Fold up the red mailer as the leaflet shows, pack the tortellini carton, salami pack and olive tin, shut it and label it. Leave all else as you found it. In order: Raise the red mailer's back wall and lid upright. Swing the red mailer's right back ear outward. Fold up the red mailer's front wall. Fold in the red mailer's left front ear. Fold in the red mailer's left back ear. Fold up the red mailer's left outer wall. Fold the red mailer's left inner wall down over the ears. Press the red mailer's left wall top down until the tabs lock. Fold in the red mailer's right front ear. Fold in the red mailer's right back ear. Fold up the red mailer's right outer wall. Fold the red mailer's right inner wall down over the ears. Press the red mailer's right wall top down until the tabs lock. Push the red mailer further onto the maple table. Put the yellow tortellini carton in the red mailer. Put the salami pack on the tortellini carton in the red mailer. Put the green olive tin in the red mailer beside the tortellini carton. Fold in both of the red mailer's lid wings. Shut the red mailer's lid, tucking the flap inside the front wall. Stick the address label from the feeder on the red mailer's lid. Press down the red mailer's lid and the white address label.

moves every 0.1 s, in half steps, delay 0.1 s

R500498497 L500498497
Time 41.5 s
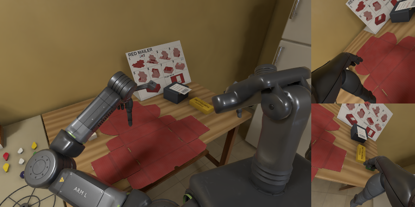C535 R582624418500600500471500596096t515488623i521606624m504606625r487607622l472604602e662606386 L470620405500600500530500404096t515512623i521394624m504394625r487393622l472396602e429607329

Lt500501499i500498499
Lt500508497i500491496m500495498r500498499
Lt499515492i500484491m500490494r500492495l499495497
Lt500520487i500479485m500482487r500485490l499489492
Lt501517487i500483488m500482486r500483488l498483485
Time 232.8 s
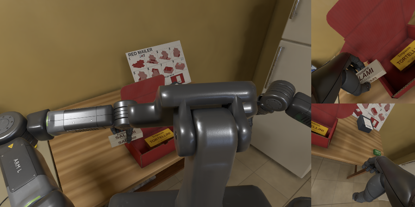C535 R581626387501600493481507598074t515502624i522591625m504591625r487592622l473592608e645596319 L476627385497600506541506409035t514480624i521430625m504430625r488430621l473434609e410583345

L586500559500488500500e601454552
L584502557501488499500e600472545
L586496556503488500500e602486540
L584498554501488499500t501481496e603502536
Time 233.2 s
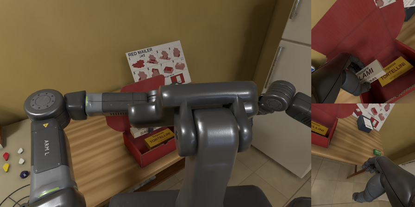C535 R582626387501600493481507598074t515502624i522591625m504591625r487592622l473592608e645596319 L495628398496600506550507413035t514480624i521430625m504430626r487430621l472434609e432576355

L580498553501490499500e599506529
L548498531501494499500
L514500509
hold
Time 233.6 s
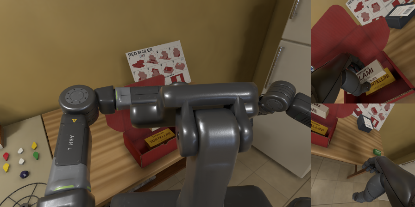C535 R582626387501600493481507598074t515502624i522591625m504591625r487592622l473592608e645597319 L506628405496600506554507416035t514480625i521430625m504430626r487430621l472434609e445577359

hold
hold
hold
L497536506500498500500
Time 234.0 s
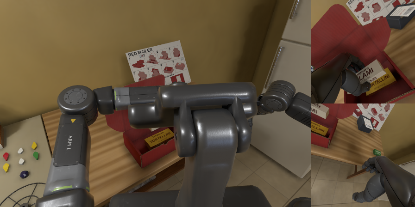C535 R582626387501600493481507598074t515502624i522591625m504591625r487592622l473592608e645596319 L506628405497600506554507416035t514480625i521430625m504430626r487430621l472434609e445577359

L494572511
L493580510
L494562506
L494544500e504520504
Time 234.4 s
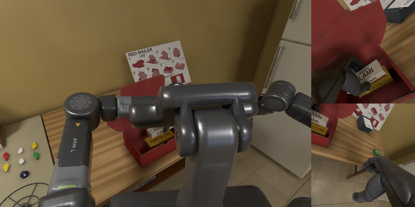C535 R582626388501600493481507598074t515502624i522591625m504591625r487592622l473592608e645597319 L505643407496600505555507417035t514480625i521430625m504430626r487430621l472434609e445586361

L497532497
L499526499
L499526499t502481496l501499501
L499514499
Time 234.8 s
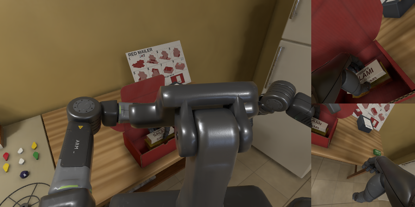C535 R582626387501600493481507598074t515502624i522591625m504591625r487592622l473592608e645596319 L505650408496600506555507417035t514480625i521430625m504430626r487430621l472434609e445589362

hold
hold
Lt501486497i500507498m500504498r500502500
Lt500495499i500502499m500501499r500501500
Lt500501500i500499500m500499500r500499500
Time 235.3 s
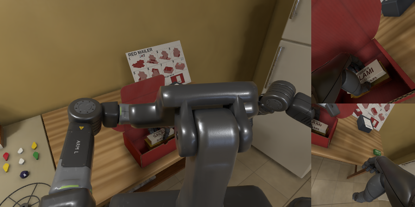C535 R582626387501600493481507598074t515502624i522591625m504591625r487592622l473592608e645596319 L505651407496600506555507417035t515480625i521430625m504430625r487429622l473434609e446589362

Lt500501500i500499500m500499500r500499500l500498500
Lt500502500i500498500m500498500r500498500l500497500
Lt500502500i500498500m500498500r500497500l500496500
Lt500505500i500494500m500494500r500494500l499492500
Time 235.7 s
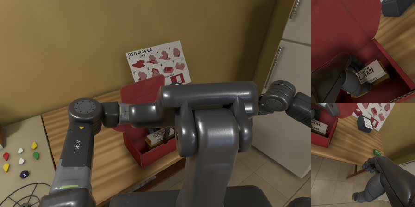C535 R582626387501600493481507598074t515502624i522591625m504591625r487592622l473592608e645596319 L505651407496600506555507417040t515482625i521427625m504427625r487428622l473432609e446589362

Lt500508500i500490500m500490500r500490500l500486500
Lt500506500i500492500m500492500r500492500l500488500
Lt500503500l501492500
Ll500496500
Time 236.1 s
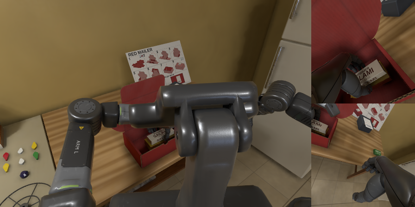C535 R582626387501600493481507598074t515502624i522591625m504591625r487592622l473592608e645596319 L505651407496600506555507417055t515489625i521419625m504419626r487419622l473419610e446589362

hold
R496498499 L497494497t500499500
R484498504503498500500 L497470497
R472500511 L497442494
R465500512503498500500 L485424484500502500500e480458489
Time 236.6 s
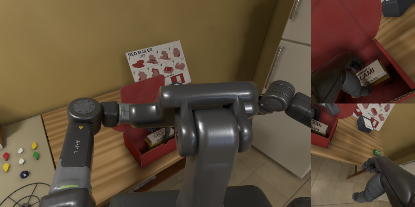C535 R580626388501600494480506598074t515502624i522591625m504591625r487592622l473592608e644596321 L505647407497600506555507417056t515489625i521418625m504418626r487417622l473415610e445586361

R465500512504498501500 L466426471499508501500e459452481
R465500512504496501500 L438444460497514500500e425464473
R465502512504496501500 L414470456496518499500e396484463
R463500514 L404486457494520497500e390496454
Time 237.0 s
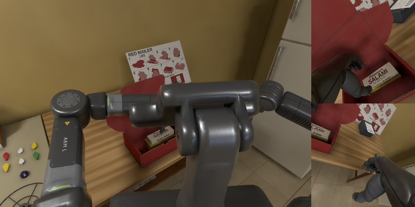C535 R573627392500600496478504597074t515502624i522591625m504591625r487592622l473592608e641596327 L496634401497600505549506413056t515489625i521418625m504418626r487417622l473415610e429579355

R463500514504498501500 L403488456496520499500e389502444
R466500514506496500500 L404488454496520499500e393504434
R467502513 L406488456494520500500e396510426
R467500513504496501500 L406486456494520500500e403512416
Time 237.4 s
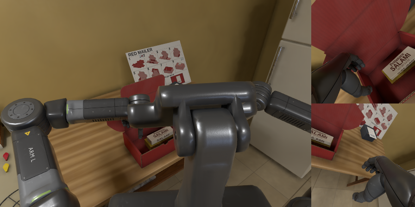C535 R565627395500600499475501597074t515502624i522591625m504591625r487592622l473592608e637596333 L475632392499600502535502406056t515489625i521418625m504418626r487417622l473415610e406580341

R467502513504496501500 L401488454496520499500e407518403
R466500514504498501500 L404488454496520499500e414522396
R465502512504498501500 L403490456494520500500e423530391
R466500514504496501500 L403486456496520499500e436530384
